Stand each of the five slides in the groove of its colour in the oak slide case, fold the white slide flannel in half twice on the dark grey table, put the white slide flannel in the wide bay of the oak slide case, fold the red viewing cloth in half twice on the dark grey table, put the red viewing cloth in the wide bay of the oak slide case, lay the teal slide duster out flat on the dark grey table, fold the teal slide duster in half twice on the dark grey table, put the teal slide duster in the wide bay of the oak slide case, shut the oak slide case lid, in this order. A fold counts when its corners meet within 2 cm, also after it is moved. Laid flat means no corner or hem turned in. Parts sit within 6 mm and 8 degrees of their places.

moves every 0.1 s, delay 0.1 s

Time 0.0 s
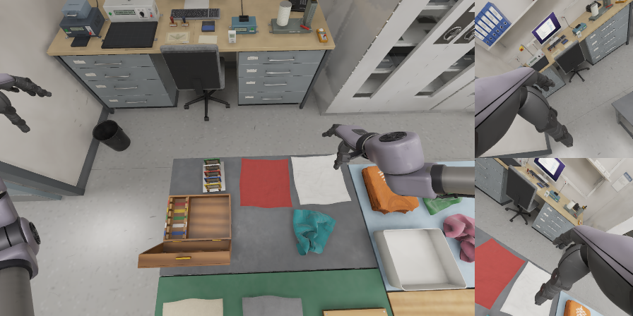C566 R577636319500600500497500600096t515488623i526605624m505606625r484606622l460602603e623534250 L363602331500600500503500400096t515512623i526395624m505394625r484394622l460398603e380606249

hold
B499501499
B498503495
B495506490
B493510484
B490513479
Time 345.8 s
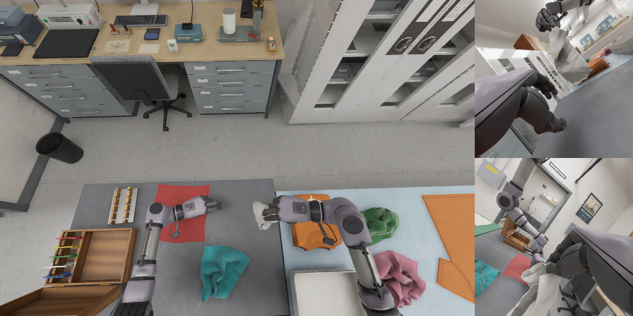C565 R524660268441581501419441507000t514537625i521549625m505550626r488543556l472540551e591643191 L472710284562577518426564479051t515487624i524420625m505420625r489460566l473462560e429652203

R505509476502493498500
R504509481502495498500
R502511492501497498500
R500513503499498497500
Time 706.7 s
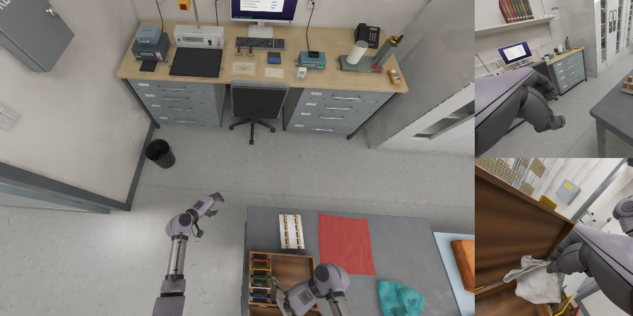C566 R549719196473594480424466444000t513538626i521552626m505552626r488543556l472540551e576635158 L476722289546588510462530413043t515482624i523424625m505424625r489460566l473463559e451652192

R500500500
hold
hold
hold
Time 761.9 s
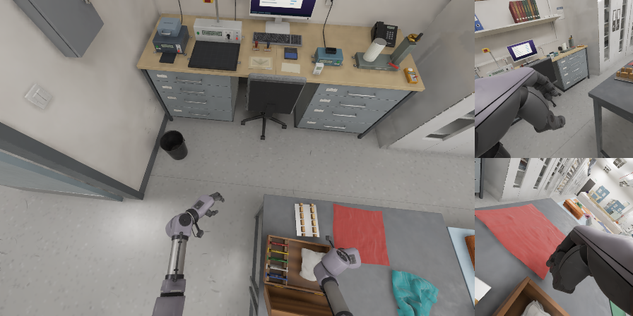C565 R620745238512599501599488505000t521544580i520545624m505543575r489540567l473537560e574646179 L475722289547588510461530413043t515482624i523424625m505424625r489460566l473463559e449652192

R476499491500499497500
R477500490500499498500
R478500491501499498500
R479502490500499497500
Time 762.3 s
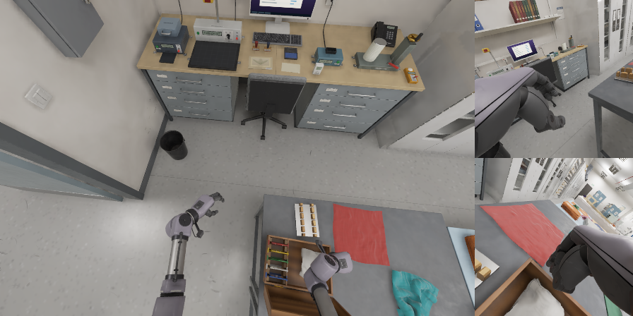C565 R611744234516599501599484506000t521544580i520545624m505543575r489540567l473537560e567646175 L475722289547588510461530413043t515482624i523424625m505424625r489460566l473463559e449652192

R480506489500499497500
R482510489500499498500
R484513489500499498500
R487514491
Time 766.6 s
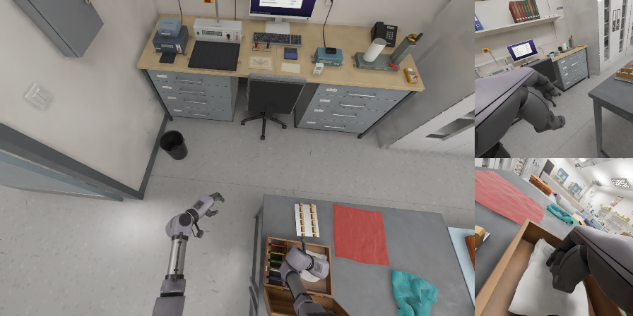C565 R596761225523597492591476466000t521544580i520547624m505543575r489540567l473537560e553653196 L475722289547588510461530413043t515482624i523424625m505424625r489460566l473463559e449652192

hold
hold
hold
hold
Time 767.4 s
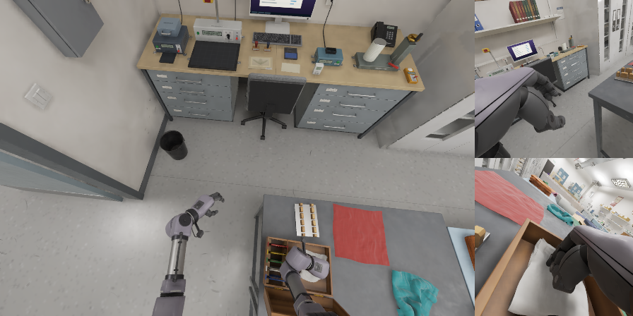C565 R596761225523597492591476466000t521544580i520546624m505543575r489540567l473537560e553653196 L475722289547588510461530413043t515482624i523424625m505424625r489460566l473463559e449652192

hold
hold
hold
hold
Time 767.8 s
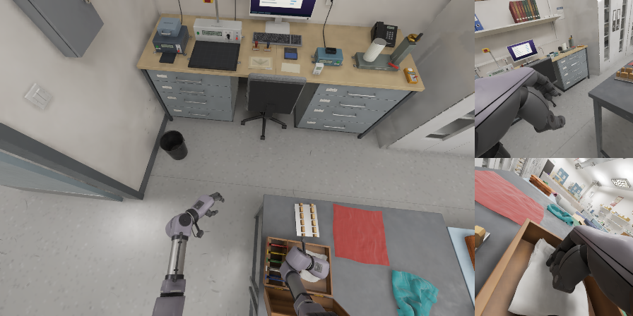C565 R596761225523597492591476466000t521544580i520546624m505543575r489540567l473537560e553653196 L475722289547588510461530413043t515482624i523424625m505424625r489460566l473463559e449652192

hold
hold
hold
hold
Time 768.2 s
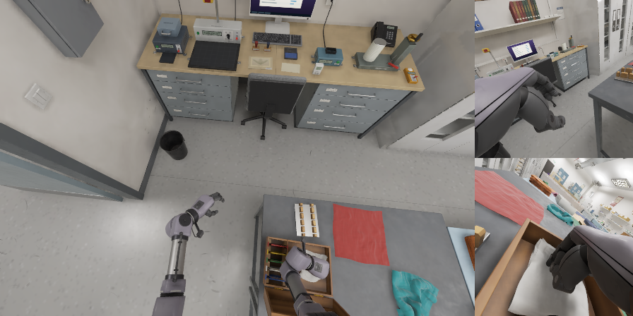C565 R596761225523597492591476466000t521544580i520546624m505543575r489540567l473537560e553653196 L475722289547588510461530413043t515482624i523424625m505424625r489460566l473463559e449652192

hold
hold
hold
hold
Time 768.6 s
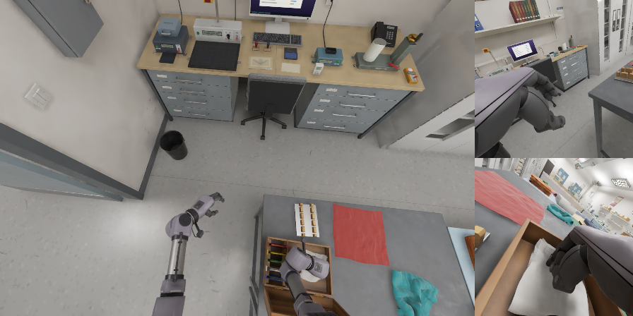C565 R596761225523597492591476466000t521544580i520546624m505543575r489540567l473537560e553653196 L475722289547588510461530413043t515482624i523424625m505424625r489460566l473463559e449652192

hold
R500501500
hold
R499501499
R498501497
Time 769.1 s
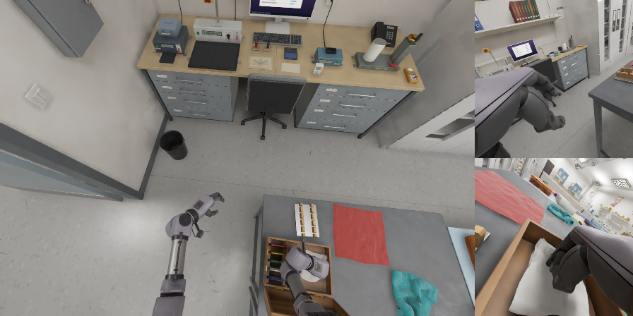C565 R596761225523597492591476466000t521544580i520546624m505543575r489540567l473537560e553653196 L475722289547588510461530413043t515482624i523424625m505424625r489460566l473463559e449652192

R498501496i500501500
R498500496
R498500496i500502501
R497500497
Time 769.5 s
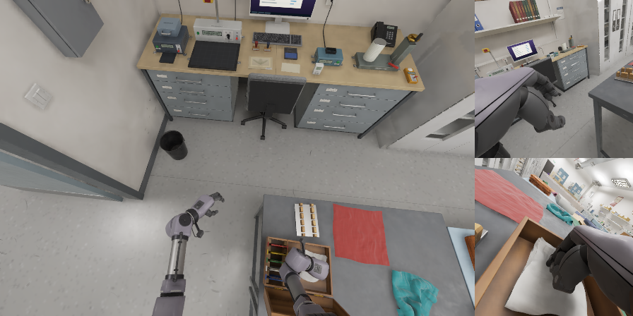C565 R596761224523597492591476466000t521544580i520545624m505543575r489540567l473537560e553653195 L475722289547588510461530413043t515482624i523424625m505424625r489460566l473463559e449652192

R497500497i500503501
R498501496
hold
hold
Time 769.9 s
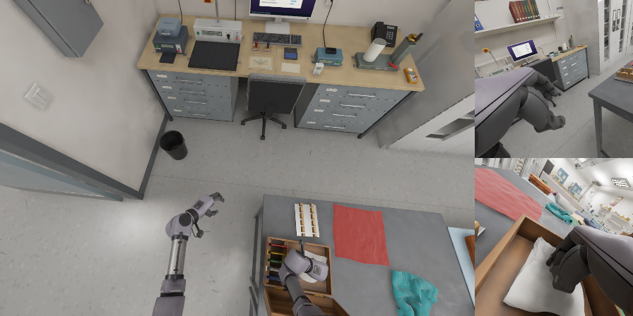C565 R595761223523597492591476466000t521544580i520547624m505543575r489540567l473537560e552653194 L475722289547588510461530413043t515482624i523424625m505424625r489460566l473463559e449652192

hold
R499501500
R498501500
R497501500i500502501
R496501500
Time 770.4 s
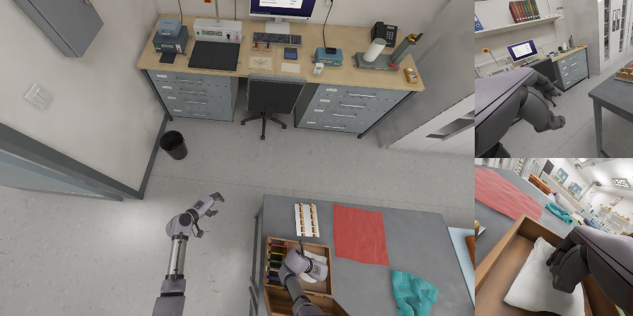C565 R594761223523597492591476466000t521544580i520547625m505543575r489540567l473537560e552653194 L475722289547588510461530413043t515482624i523424625m505424625r489460566l473463559e449653192

R496501500
R495501500
R495501500i500498499
R494501500i500497499
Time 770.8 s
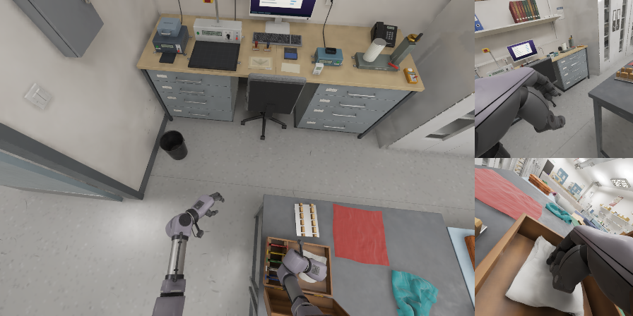C565 R593761223523597492591475466000t521544580i521551626m505543575r489540567l473537560e551653194 L475722289547588510461530413043t515482624i523424625m505424625r489460566l473463559e449653192

R495501500i500496499
R495501500i500495498
hold
hold
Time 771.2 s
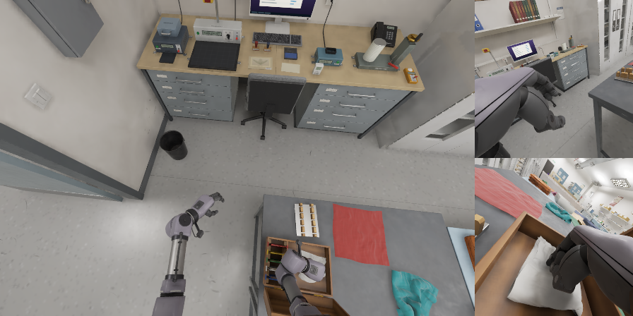C565 R591761223523597492591476466000t521544580i520546624m505543575r489540567l473537560e550652194 L475722289547588510461530413043t515482624i523424625m505424625r489460566l473463559e449652192

hold
R500495501
R500489502
R502484502
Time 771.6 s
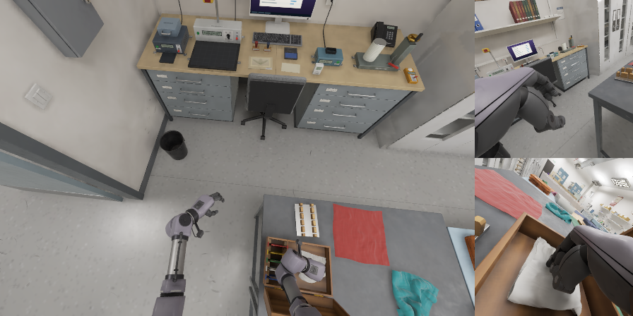C565 R591760223523597492591476466000t521544580i520545623m505543575r489540567l473537560e550652194 L475722289547588510461530413043t515482624i523424625m505424625r489460566l473463559e449652192

R505482503
R508482505i500502501
R511483507
R514485508
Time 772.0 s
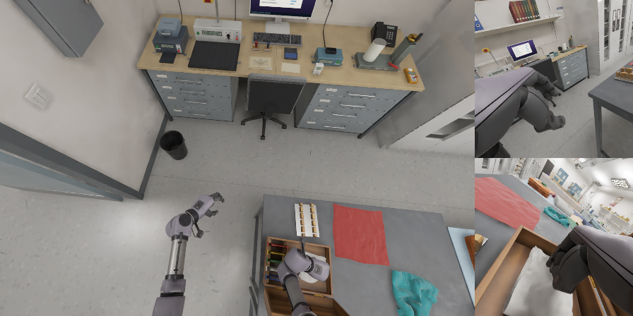C565 R593752225523597492591476466000t521544580i520545624m505543575r489540567l473537560e551651186 L475722289547588510461530413043t515482624i523424625m505424625r489460566l473463559e449652192

R516487507
R517490507i500501500
R518491507
R518493507
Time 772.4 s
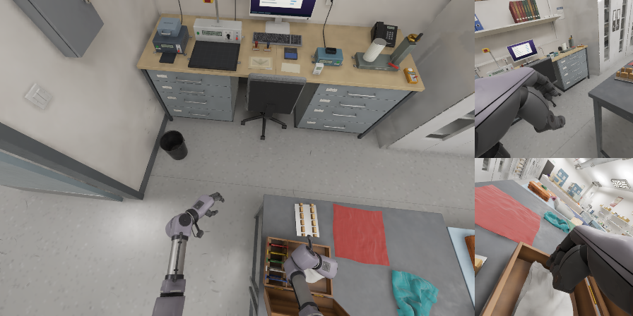C565 R600747228523597492591476466000t521544580i520546624m505543575r489540567l473537560e555650184 L475722289547588510461530413043t515482624i523424625m505424625r489460566l473463559e449652192

R519494506
R518496506
R516498505
R509500503
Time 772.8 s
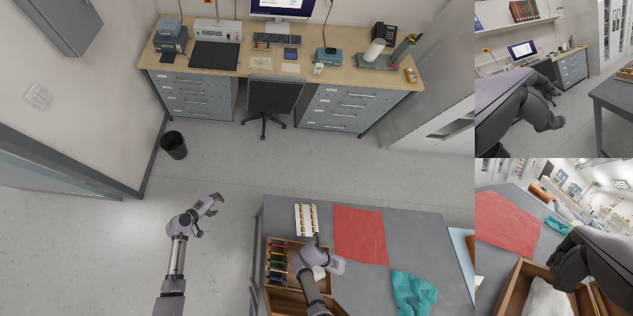C565 R608745231523597492591476466000t521544580i520545624m505543575r489540567l473537560e560650184 L475722289547588510461530413043t515482624i523424625m505424625r489460566l473463559e449652192

hold
hold
R506500502
R512500504
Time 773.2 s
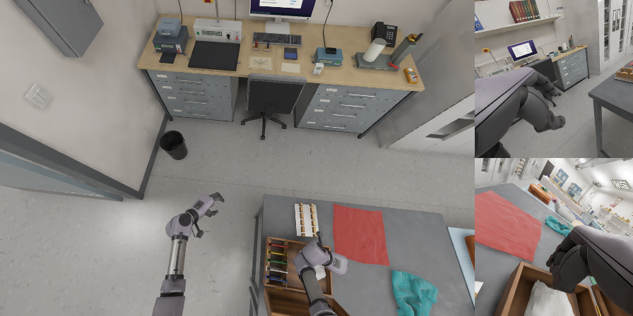C565 R610745231523597492591476466000t521544580i520545624m505543575r489540567l473537560e562650185 L475722289547588510461530413043t515482624i523424625m505424625r489460566l473463559e449652192

R517500506i500502501
R518501506
R520502505
R520503505
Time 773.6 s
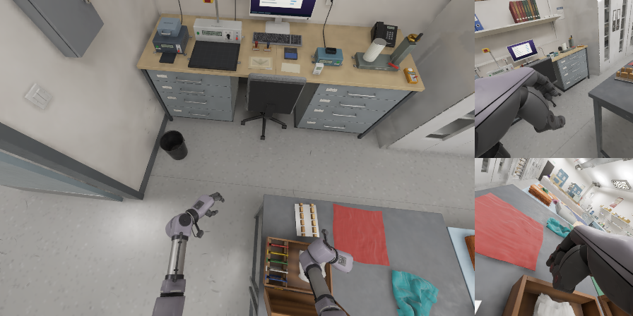C565 R617745233523597492591476466000t521544580i520547624m505543575r489540567l473537560e566650188 L475722289547588510461530413043t515482624i523424625m505424625r489460566l473463559e449652192

R519505504
R518508504
R516509503
R512508502
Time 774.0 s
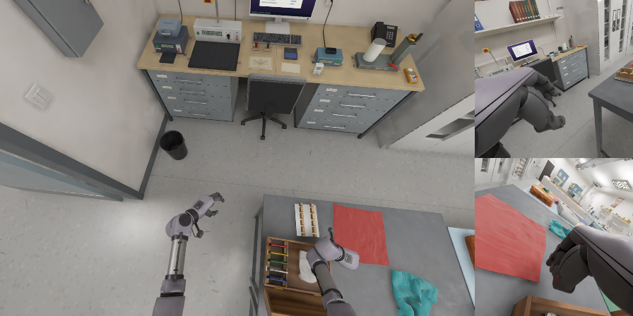C565 R626748235523597492591476466000t521544580i520547625m505543575r489540567l473537560e570651193 L475722289547588510461530413043t515482624i523424625m505424625r489460566l473463559e449652192

R506505501
hold
hold
hold
R496497499
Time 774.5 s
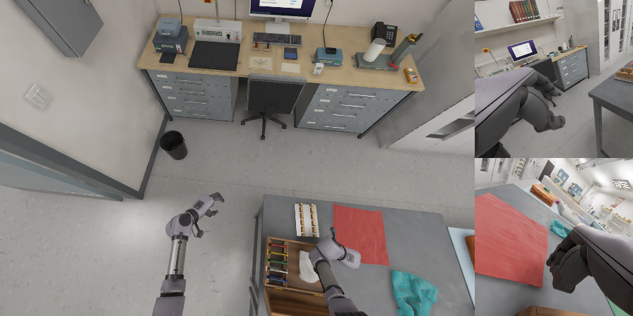C565 R628750236523597492591476466000t521544580i520547625m505543575r489540567l473537560e571651197 L475722289547588510461530413043t515482624i523424625m505424625r489460566l473463559e449652192

R491493498
R487492497
R486492497
R485492497
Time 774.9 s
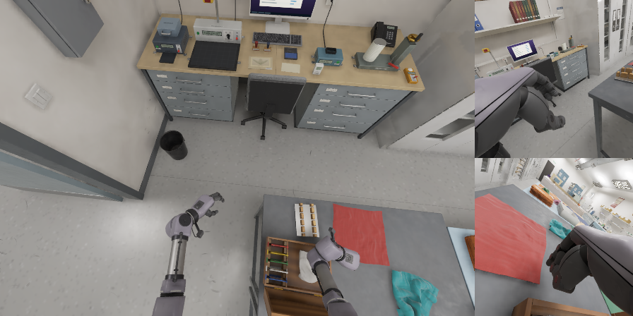C565 R625747235523597492591476466000t521544580i520547625m505543575r489540567l473537560e570651193 L475722289547588510461530413043t515482624i523424625m505424625r489460566l473463559e449652192

R484493497
R482496497
R481499496
R479500495
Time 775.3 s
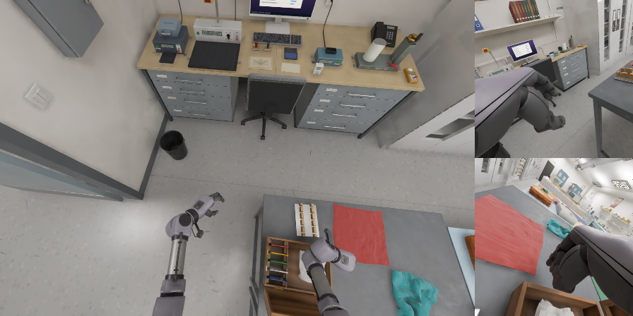C565 R618744234523597492591476466000t521544580i520547625m505543575r489540567l473537560e566650188 L475722289547588510461530413043t515482624i523424625m505424625r489460566l473463559e449652192

R477501495
R477502494
R478502495
R480502495
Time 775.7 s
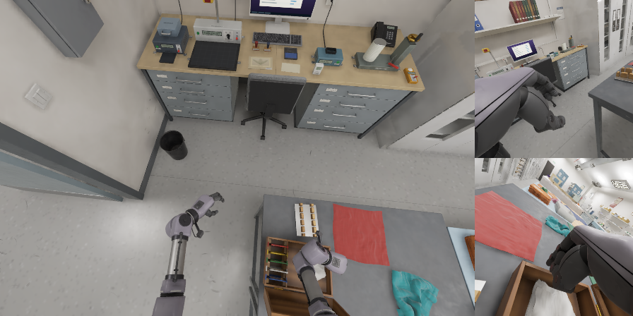C565 R608745231523597492591476466000t521544580i520547625m505543575r489540567l473537560e560650185 L475722289547588510461530413043t515482624i523424625m505424625r489460566l473463559e449652192

R481504495
R483508495
R485512495
R488516496
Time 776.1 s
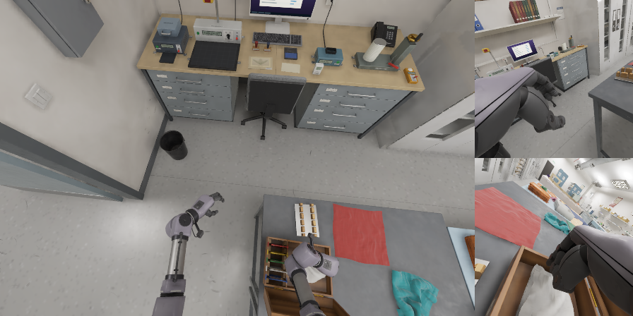C565 R600747229523597492591476466000t521544580i520547625m505543575r489540567l473537560e555650185 L475722289547588510461530413043t515482624i523424625m505424625r489460566l473463559e449652192

R491518497
R494517498
R498516498
R500514499
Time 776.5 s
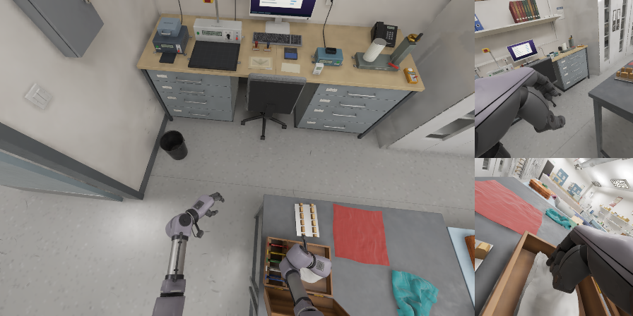C565 R596754228523597492591476466000t521544580i520547625m505543575r489540567l473537560e552652190 L475722289547588510461530413043t515482624i523424625m505424625r489460566l473463559e449652192

R500512500
R500509500
R500506499
R501504500
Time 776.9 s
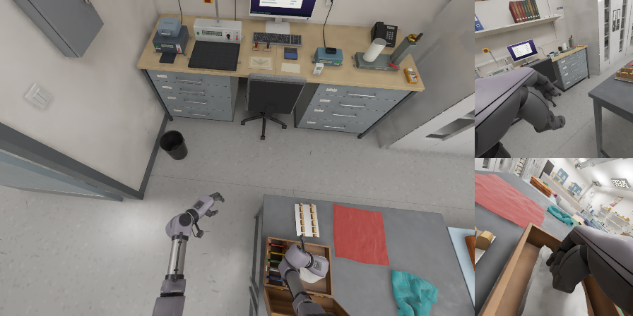C565 R595759228523597492591476466000t521544580i520547625m505543575r489540567l473537560e552653196 L475722289547588510461530413043t515482624i523424625m505424625r489460566l473463559e449652192

hold
hold
R500500499
hold
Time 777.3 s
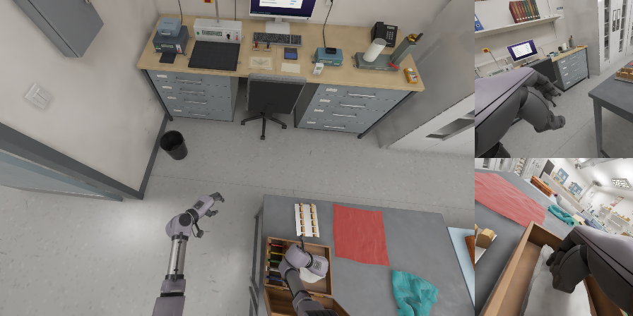C565 R596760228523597492591476466000t521544580i520547625m505543575r489540567l473537560e552653197 L475722289547588510461530413043t515482624i523424625m505424625r489460566l473463559e449652192

hold
R501501500
R502501500
R503500500
